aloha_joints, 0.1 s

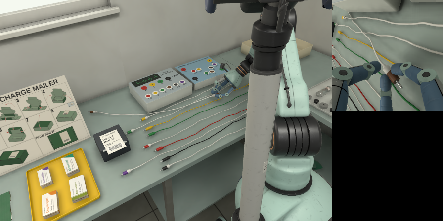R joints 38 44 93 54 71 34, 463 -154 52, 23 72 -65, -19 -62 -76, 15, tips 0 -21 147, 12 8 145, -11 3 145. Torso joints 269. Base. Camera -253 528 785, 67 -36 -65, -52 -85 -6
[0.655, 0.765, 1.631, 0.946, 1.238, 0.593, 0.10, 0.000, -0.021, 0.147, 0.012, 0.008, 0.145, -0.011, 0.003, 0.145, 0.269, 0.000, 0.000, 0.000]

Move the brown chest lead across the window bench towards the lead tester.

[0.724, 0.837, 1.478, 0.864, 1.332, 0.620, 0.00, 0.000, -0.020, 0.147, 0.003, 0.005, 0.141, -0.002, 0.003, 0.140, 0.269, 0.000, 0.000, 0.000]
